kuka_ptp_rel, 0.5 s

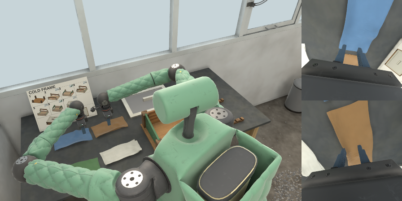R joints 85 31 -101 94 83 -76 -9, 810 -67 72, 2 -1 -100, 96 -28 3, 36. L joints 78 32 -89 88 -102 82 -50, 860 100 71, 3 -1 -100, 96 -28 3, 34. Torso joints 703. Base. Camera -296 488 1235, 58 -51 -63, -67 -74 -3

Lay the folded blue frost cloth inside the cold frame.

R: PTP_REL {A1 0.06, A2 -9.49, A3 -0.23, A4 -4.59, A5 -1.45, A6 -0.45, A7 7.41}
L: PTP_REL {A1 -0.32, A2 7.92, A3 0.61, A4 1.05, A5 -0.07, A6 -2.93, A7 -8.85}
